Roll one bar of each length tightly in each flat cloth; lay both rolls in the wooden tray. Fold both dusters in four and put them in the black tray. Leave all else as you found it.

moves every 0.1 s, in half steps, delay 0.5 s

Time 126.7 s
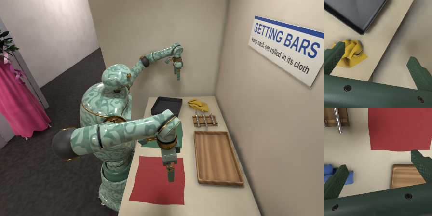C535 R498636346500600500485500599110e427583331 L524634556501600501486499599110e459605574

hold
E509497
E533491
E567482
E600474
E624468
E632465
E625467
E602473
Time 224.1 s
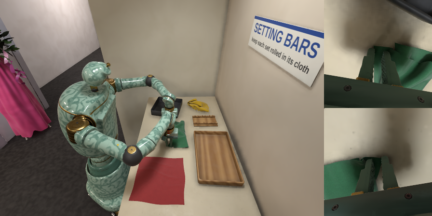C535 R500693426500600500400500508014e459642367 L504693477500600500600500492014e470633540

R498504500500500500497 L498504500500500500497
hold
R498504500500500502504 L498504500500500502505
hold
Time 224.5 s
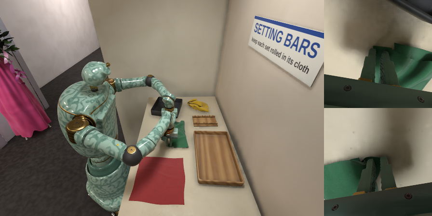C535 R500693426500600500400500508010e459642367 L504693477500600500600500492010e470633540

R498504500500500500497 L498504500500500500497
hold
R498504500500500502507
L500504500500500502504
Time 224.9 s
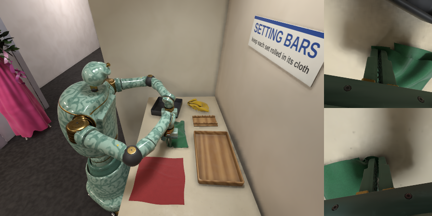C535 R500693426500600500400500508008e459642366 L504693477501600500600500492007e470633540

hold
R500506498 L498506500500500502510
L498506500500500500505
R500504500 L500504500500500500496
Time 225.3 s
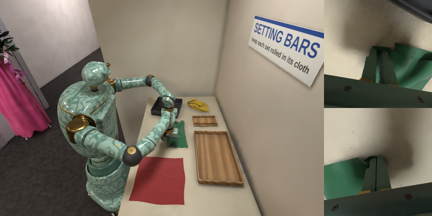C535 R500693426501600500400501508003e458642366 L504693477501600500600499492007e470633540

L500504500500500502497
L498504500500500502497
hold
R500506498 L498506500500500500507
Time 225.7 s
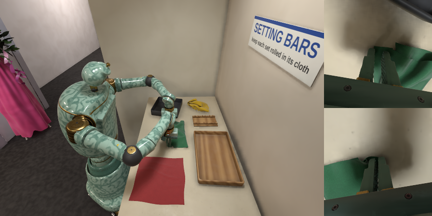C535 R500693426500600500400500508004e459642366 L504693477500600500600500492013e470633540

hold
R500504498 L500504502
R500504500500500500497 L500504502500500502497
L500506500
